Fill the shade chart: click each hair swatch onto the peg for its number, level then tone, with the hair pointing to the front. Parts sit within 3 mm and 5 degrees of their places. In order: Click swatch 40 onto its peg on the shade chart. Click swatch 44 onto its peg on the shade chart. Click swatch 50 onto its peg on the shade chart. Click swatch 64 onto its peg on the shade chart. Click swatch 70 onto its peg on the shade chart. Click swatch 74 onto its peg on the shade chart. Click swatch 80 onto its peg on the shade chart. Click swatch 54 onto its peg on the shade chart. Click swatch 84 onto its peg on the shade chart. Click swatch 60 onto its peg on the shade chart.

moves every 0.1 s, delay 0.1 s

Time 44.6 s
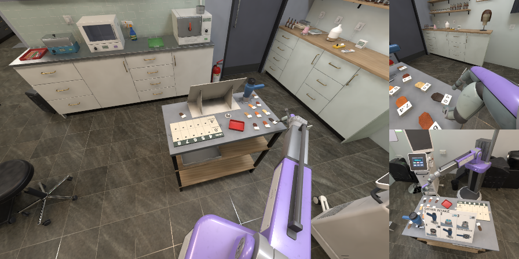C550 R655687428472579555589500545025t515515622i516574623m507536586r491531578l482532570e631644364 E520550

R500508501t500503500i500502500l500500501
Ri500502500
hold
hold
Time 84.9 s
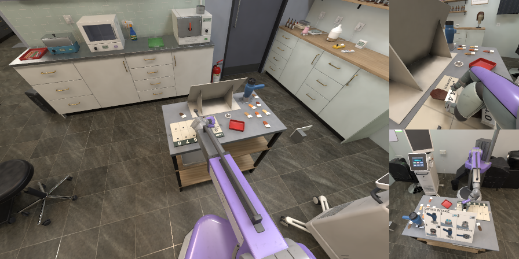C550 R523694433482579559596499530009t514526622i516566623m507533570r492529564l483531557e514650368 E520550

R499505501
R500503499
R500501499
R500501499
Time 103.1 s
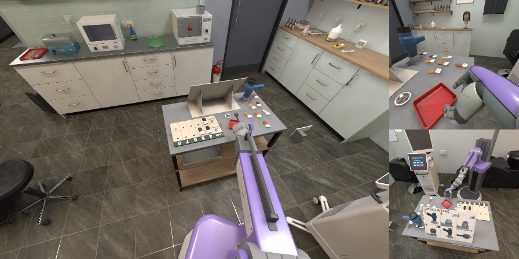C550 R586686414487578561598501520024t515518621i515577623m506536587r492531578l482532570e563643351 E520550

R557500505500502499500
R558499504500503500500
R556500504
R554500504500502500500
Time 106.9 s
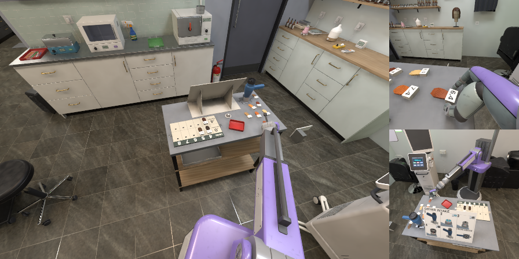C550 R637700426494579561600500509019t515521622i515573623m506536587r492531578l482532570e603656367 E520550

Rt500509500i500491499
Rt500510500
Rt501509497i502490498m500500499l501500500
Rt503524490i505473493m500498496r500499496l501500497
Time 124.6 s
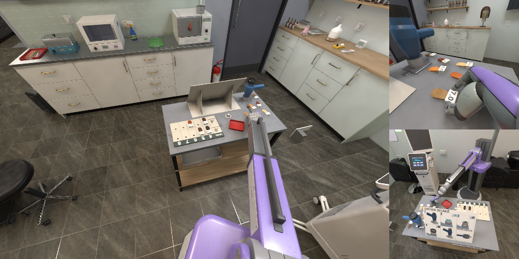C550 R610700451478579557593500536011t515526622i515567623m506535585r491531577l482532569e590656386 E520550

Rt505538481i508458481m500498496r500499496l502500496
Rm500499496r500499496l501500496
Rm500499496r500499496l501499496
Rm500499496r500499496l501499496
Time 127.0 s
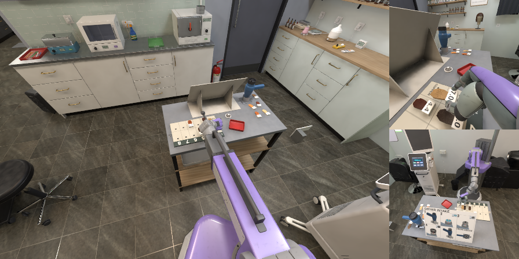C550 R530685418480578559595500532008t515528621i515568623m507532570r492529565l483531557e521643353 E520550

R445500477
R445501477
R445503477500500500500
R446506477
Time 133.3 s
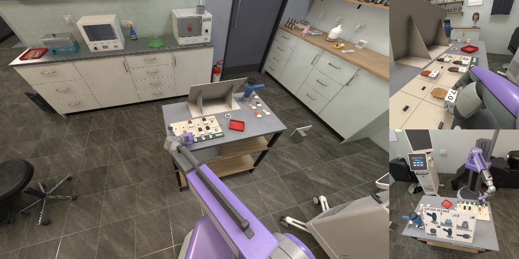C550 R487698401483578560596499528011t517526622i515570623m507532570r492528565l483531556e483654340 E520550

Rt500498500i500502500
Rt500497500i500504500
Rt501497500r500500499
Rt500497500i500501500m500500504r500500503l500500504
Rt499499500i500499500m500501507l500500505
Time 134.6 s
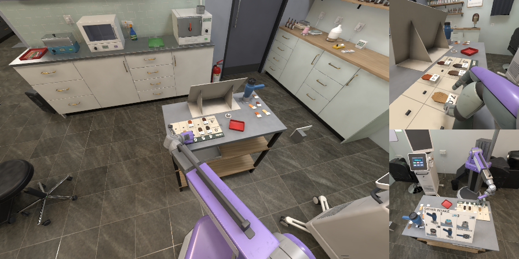C550 R488692401483578561596499528017t516522622i515573623m507535585r491530577l482532569e484649340 E520550

R552485516t500496500i500504500
R554492517500502500500t500496500m500501501
R556496517
R556498517500502500500
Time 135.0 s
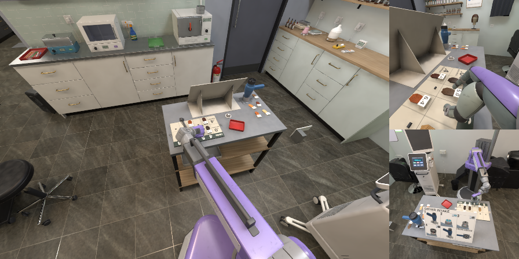C550 R507686407484578560596499527022t515519622i515576623m507536587r491531578l482533570e499644344 E520550

R557499517
R556500517501502500500
R556500517501502500500
R556500517500502500500
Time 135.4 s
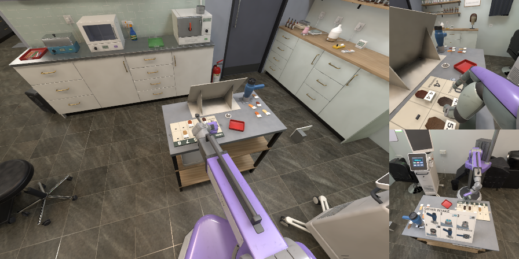C550 R529686414485578561597500525024t515518622i515577623m506537587r491531578l482533570e517643350 E520550

R556500517500502500500
R555500517500502500500
R556499517500502500500
R557499517500502499500
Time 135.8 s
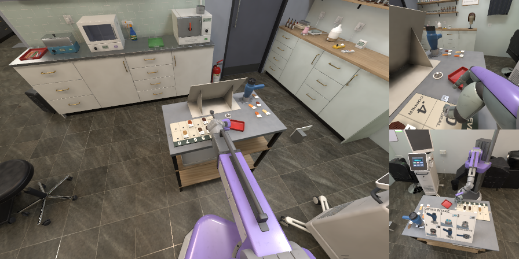C550 R550686421486578561597500523024t515518622i515577623m506537587r491531578l482533570e534644357 E520550

R556499517500502499500
R555500517500502500500
R555500517500502500500
R556499517501502500500
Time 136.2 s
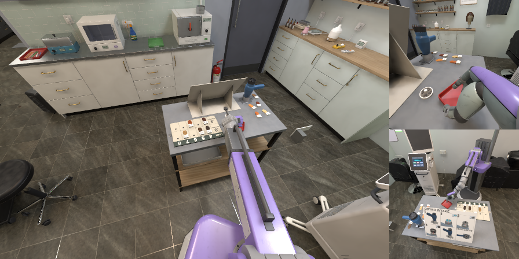C550 R573686428487579560598500521024t515518622i515577623m506537587r491531578l482533570e552644365 E520550

R556499517
R556499517500502500500
R555500517
R555500516500502500500
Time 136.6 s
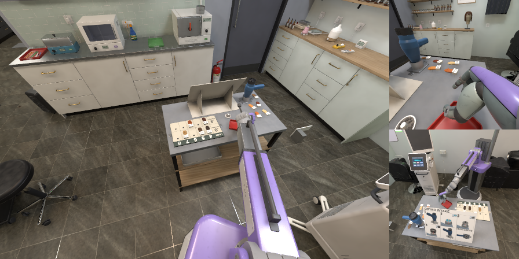C550 R595686435488579561598501519024t515518622i515577623m506537587r491531578l482533570e570644372 E520550

R554501516
R549501514501502499500
R541501512
R532502509
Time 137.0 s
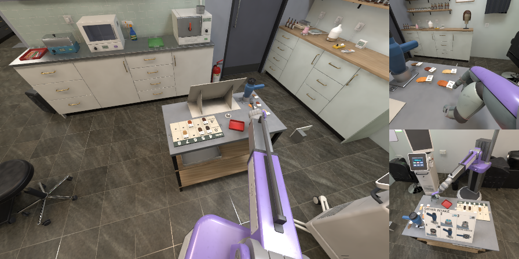C550 R616687442489579561599501517024t515518622i515577623m506537587r491531578l482533570e588645380 E520550

R522503506500501500500
R513503503
hold
hold
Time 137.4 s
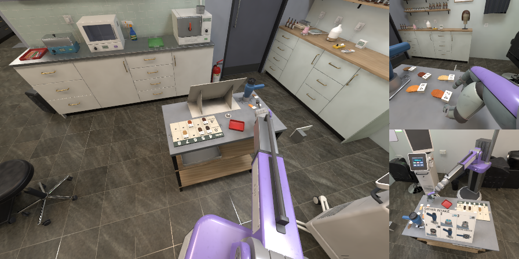C550 R625689445490579561599500516024t515518622i515577623m506537587r491531578l482533570e596647384 E520550

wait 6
R500498498
hold
hold
hold
R503504505500501500500
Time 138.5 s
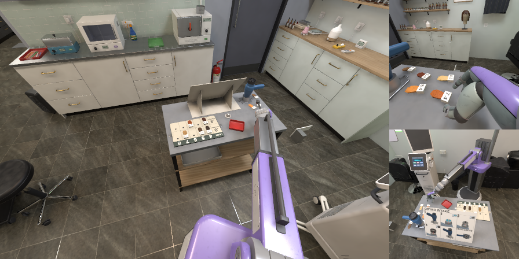C550 R626689445490579561599500516024t515518622i515577623m506537587r491531578l482533570e596647384 E520550

R506509512500502500500
R508514516500503500500
R508516515500503500500t500503500i500499500
R505516510t500505499i500497500
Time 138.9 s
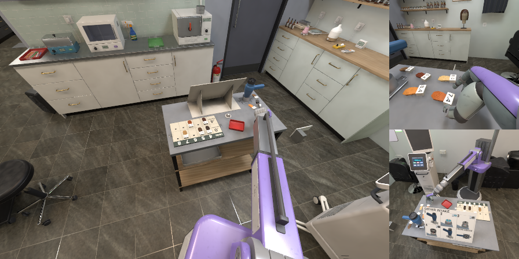C550 R628693450492579561599500513024t515518622i515577623m506537587r491531578l482533570e597650388 E520550

R502515504500501500500t501511498i501490499m500499497r500499497l501499499
R501512500t500501500i500498500m500499500r500500499l500500501
R501509499m500500501
Ri499504500r500500501
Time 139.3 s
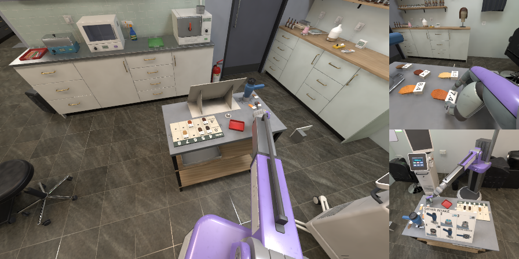C550 R629699452493579561599500511014t515524621i516571623m506536586r492531577l482532570e598655392 E520550

R500500499
Rt500499500
R500499499
hold
Rt500504500i500499500
Rt500508500i500495500
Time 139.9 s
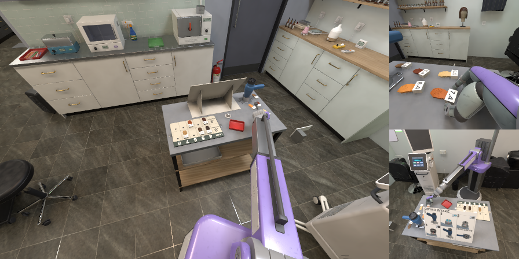C550 R629700452493579561599500511019t515521622i515574623m506536587r492531579l482532571e598657392 E520550

Rt500511500i500492500
Rt500504500i500491500
Rt501506498i501495499m500500499r500500499l501500500
Rt502522491i503479495m500499496r500499496l501499497
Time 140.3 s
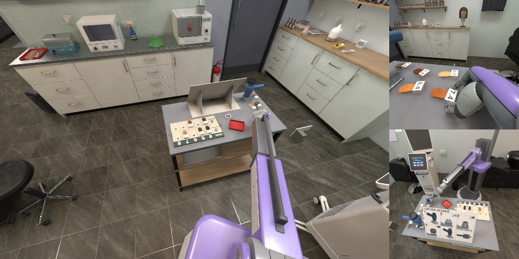C550 R629700452493579561599500511012t515527623i515570623m506536587r492531579l482532571e598657392 E520550

Rt505537481i506465487m500498496l502499496
Rt505539479i507460483m500498496r500499496
Rt506540479i508458482m500498496r500499496l502500496
Rt505539479m500498496r500499496l501499496
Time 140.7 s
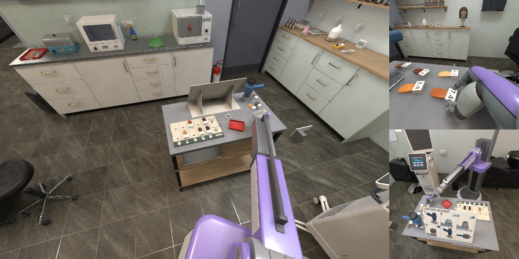C550 R629700452493579561599500511008t515530621i515570623m506535583r492530575l483531567e598657392 E520550

Rm500499496r500499496l501499496
Ri508458482m500499496r500499496l501499496
Rm500499496r500499496l501500496
R500497499m500499496r500499496
R500488499m500499496r500499496l500500498
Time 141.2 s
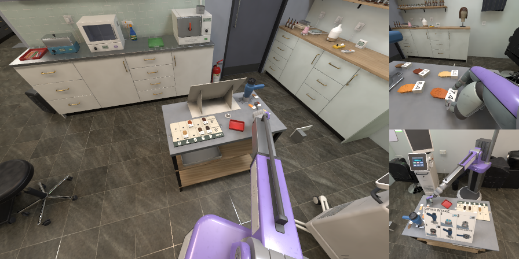C550 R629700452493579561599500511007t515529622i515569623m506533577r492529570l484530560e598657392 E520550

R497477498m500499496r500500496l500500498
R484468495
R468467492501499500500m500500497r500500497l500501499
R454473490
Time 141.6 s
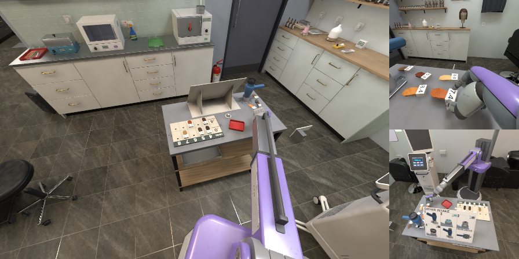C550 R627693451493579561599500511006t515529621i515569623m507532573r492528566l483530557e596650391 E520550

R448483489500498500500
R444491488500498500500
R443495488500498500500m500500499r500501498
R443498487500498500500
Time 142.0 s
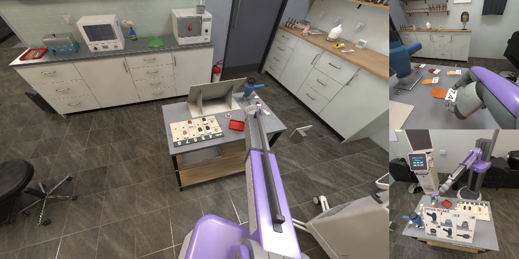C550 R607685448492579561599500513007t515529622i515569623m507532571r492528565l483531556e579644386 E520550

R444498487500498501500
R443499487500498501500
R443499487500498501500
R443499487500498500500
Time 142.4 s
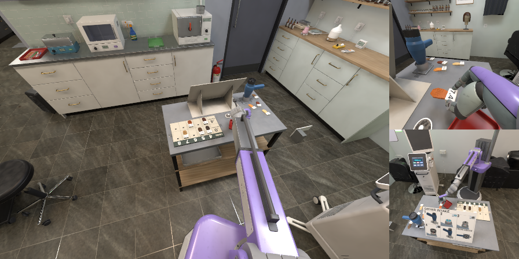C550 R584685443490579561599500516007t515529622i515569623m507532570r492529564l483531556e560643380 E520550

R444499487500498500500
R444499488500498500500
R444499488500498501500
R444498487500498501500
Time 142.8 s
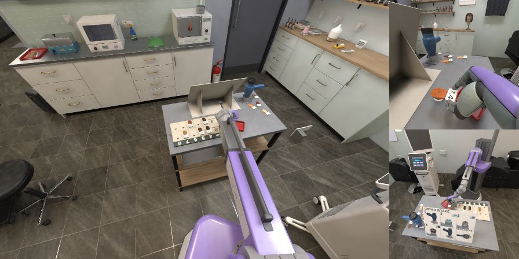C550 R561685438489578561598500518007t515529622i515569623m507532570r492529564l483531556e542643375 E520550

R444498487500498501500
R444499487500497500500
R443499488
R443499488500498501500
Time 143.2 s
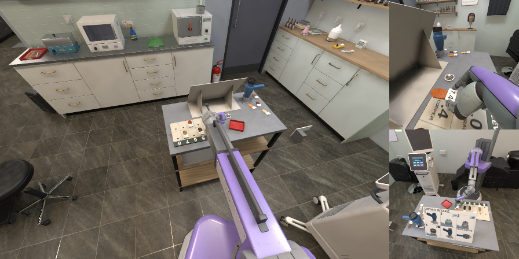C550 R539685434487578561598500520007t515529622i515569623m507532570r492529564l483531556e524643370 E520550

R443499488500498501500
R444499487
R443499487500498500500
R443500487500498501500
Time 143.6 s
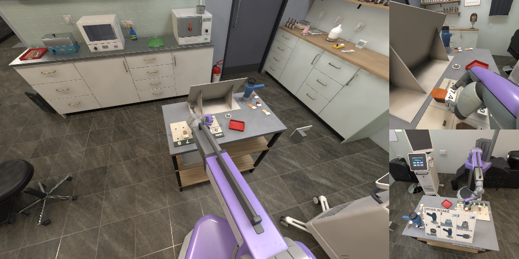C550 R516685429486578561597500523007t515529622i515569623m507532570r492529564l483531556e505643366 E520550

R444502488500497501500
R446505488
R449508489500498500500
R459514491
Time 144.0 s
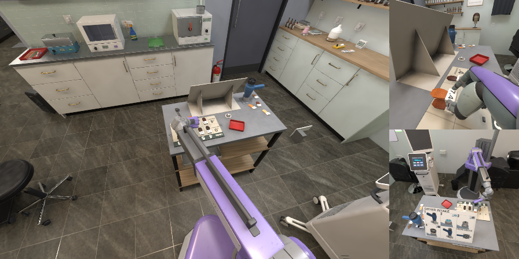C550 R494686425484578561597501525007t515529622i515569623m507532570r492529564l483531556e487644362 E520550

R472518494
R486518496500499501500
R495514498
R500508499
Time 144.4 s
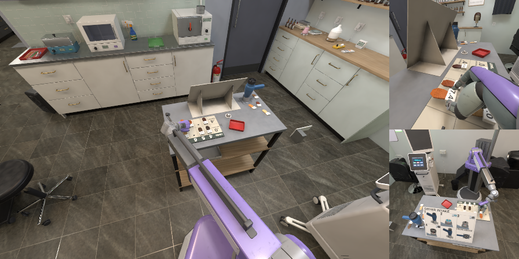C550 R481692422483578560597500526007t514529622i515569623m507532570r492529564l483531556e476650360 E520550

hold
hold
hold
hold
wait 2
